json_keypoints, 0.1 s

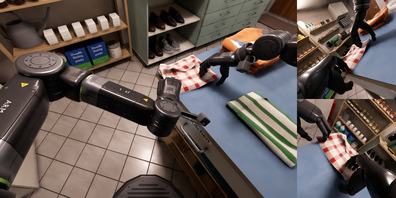R 526 -257 878, -1 -1 -100, 71 70 -1, 58, tips 15 11 124, 21 83 125, 4 83 125, -13 84 122, -28 86 109. L 454 -96 865, 42 -10 -90, -87 22 -44, 38, tips 15 -21 124, 21 -74 125, 4 -74 125, -13 -74 122, -27 -75 109. Base. Head 0 49. Camera 121 -3 1304, 58 0 -81, 0 -100 0
{"right": {"points": [527.3, -255.8, 998.2, 498.9, -284.0, 878.6, 554.1, -229.6, 877.8], "thumb": [14.6, 10.9, 124.0], "index": [21.1, 83.3, 124.9], "middle": [4.4, 83.5, 125.2], "ring": [-12.6, 83.7, 121.6], "little": [-27.8, 85.6, 109.2]}, "left": {"points": [402.8, -83.2, 973.1, 428.3, -89.3, 852.4, 479.2, -102.2, 878.0], "thumb": [14.9, -20.5, 124.0], "index": [20.8, -73.8, 125.4], "middle": [4.2, -74.1, 124.7], "ring": [-12.7, -73.6, 121.6], "little": [-27.5, -75.3, 109.5]}, "base": [0.0, 0.0, 0.000], "head": [-0.001, 0.848]}

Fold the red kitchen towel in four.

{"right": {"points": [526.6, -253.1, 996.7, 497.4, -281.7, 877.3, 552.9, -226.9, 876.1], "thumb": [14.6, 10.8, 124.0], "middle": [4.5, 84.7, 125.6], "ring": [-12.6, 83.4, 121.6], "little": [-27.6, 84.9, 109.0]}, "left": {"points": [389.7, -77.6, 961.2, 429.0, -87.9, 844.6, 476.3, -99.7, 875.9], "thumb": [15.0, -20.3, 124.0], "index": [20.8, -72.6, 125.9], "middle": [3.2, -73.0, 125.7], "ring": [-12.6, -72.8, 121.6], "little": [-27.4, -75.4, 109.5]}, "base": [0.0, -0.2, 0.000], "head": [-0.001, 0.846]}
